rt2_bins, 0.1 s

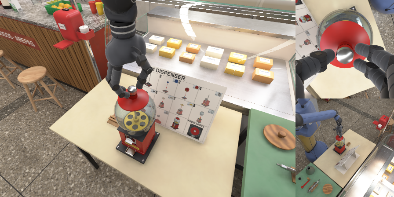R 664 -101 375, 0 0 -100, -70 71 0, 33, tips 0 -29 177, 15 27 178, -15 27 178. Base. Camera 328 -245 709, 65 18 -74, 24 -97 -2

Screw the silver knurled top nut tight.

0 128 128 128 128 128 165 200 128 128 128 128 128 128 128 128 128 128 128 128
